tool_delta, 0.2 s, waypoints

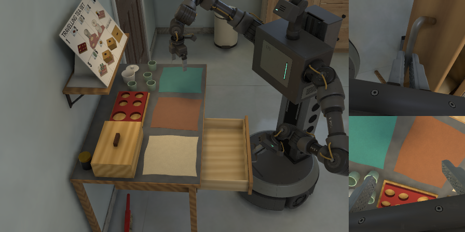R -41 1074 1559, 0 100 0, 46 0 -89, 110. L 328 1399 1207, -64 76 7, -76 -65 7, 10. Base. Camera 2083, -4 68 73, 100 6 0

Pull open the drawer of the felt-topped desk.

R500500500 L500490493500500501497
